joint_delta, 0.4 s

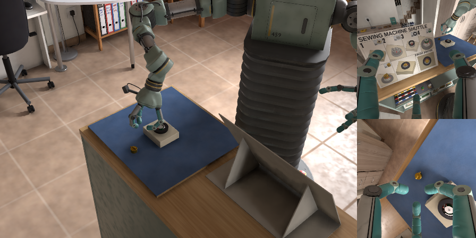R joints 75 67 -86 106 -148 84 47, 536 -431 108, 41 -18 -89, -81 39 -45, 37, tips 0 -26 133, 23 13 133, -23 14 132. L joints 13 35 16 135 -125 97 -108, 431 205 260, 55 -75 -37, -63 -66 41, 142, tips 0 82 147, 71 -41 147, -71 -41 147. Torso joints 400. Base. Camera 1571 47 1114, -72 -24 -65, -31 95 0

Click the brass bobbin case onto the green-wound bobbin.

R509433525314634555472501t500500500i499500500m500500500
